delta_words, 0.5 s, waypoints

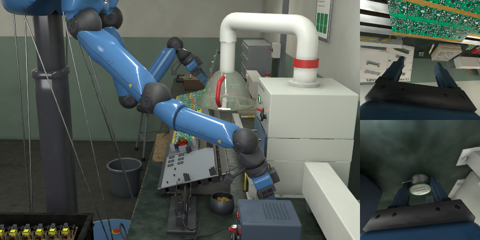R 274 588 1114, 42 91 0, -1 0 100, 53. L 122 380 1979, 65 75 14, -2 -16 99, 78. Base. Camera 608, 0 28 96, 100 0 0

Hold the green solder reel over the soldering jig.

R right 0 close 23 L left 1 up 1 close 10 B500500500
